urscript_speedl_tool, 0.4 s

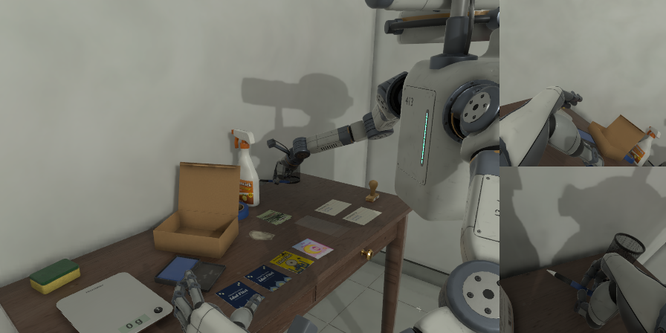R 81 482 1368, -38 92 7, 1 -8 100, 0, tips 17 36 106, 19 56 108, 6 45 64, -10 42 57, -21 41 52. L -56 366 524, 1 5 100, 94 34 -3, 96, tips 15 12 123, 21 -106 124, 4 -106 125, -13 -107 122, -28 -104 102. Camera 524, -1 29 96, 100 3 0

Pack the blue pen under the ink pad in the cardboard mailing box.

speedl(in_tool([-0.061, -0.188, -0.068, -0.44, 0.27, -0.12]), a=5) # right
rq_move(255) # right
set_thumb([0.001, 0.007, -0.006]) # right
set_index([0.002, -0.006, -0.004]) # right
set_middle([0.000, 0.000, 0.000]) # right
set_ring([-0.001, 0.002, -0.002]) # right
set_little([0.000, 0.002, 0.000]) # right
speedl(in_tool([0.000, 0.000, 0.000, 0.00, 0.00, 0.00]), a=5) # left
rq_move(0) # left
set_thumb([0.000, 0.000, 0.000]) # left
set_index([0.000, 0.000, 0.000]) # left
set_middle([0.000, 0.000, 0.000]) # left
set_ring([0.000, 0.000, 0.000]) # left
set_little([0.000, 0.000, 0.000]) # left
